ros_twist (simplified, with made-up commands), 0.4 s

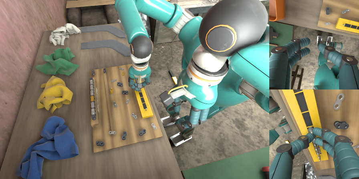R 430 -32 51, -3 -10 -99, 94 -35 1, 0, tips 0 -8 145, 12 5 147, -12 7 147. L 420 221 224, 0 0 -100, 0 -100 0, 16, tips 0 17 145, 12 -16 147, -12 -16 147. Base. Camera 601 334 550, -23 -57 -79, -93 38 1

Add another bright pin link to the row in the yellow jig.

right_twist: {linear: {x: -0.007, y: -0.005, z: -0.005}, angular: {x: 0.16, y: -0.28, z: 0.00}}
right_gripper: {position: 0.000}
right_thumb: {thumb_x: 0.000, thumb_y: -0.014, thumb_z: 0.004}
right_index: {index_x: 0.000, index_y: 0.013, index_z: 0.004}
right_middle: {middle_x: 0.000, middle_y: 0.013, middle_z: 0.005}
left_twist: {linear: {x: 0.000, y: 0.000, z: 0.000}, angular: {x: 0.00, y: 0.00, z: 0.00}}
left_gripper: {position: 0.016}
left_thumb: {thumb_x: 0.000, thumb_y: 0.000, thumb_z: 0.000}
left_index: {index_x: 0.000, index_y: 0.000, index_z: 0.000}
left_middle: {middle_x: 0.000, middle_y: 0.000, middle_z: 0.000}
cmd_vel: {linear: {x: 0.000, y: 0.000}, angular: {z: 0.000}}
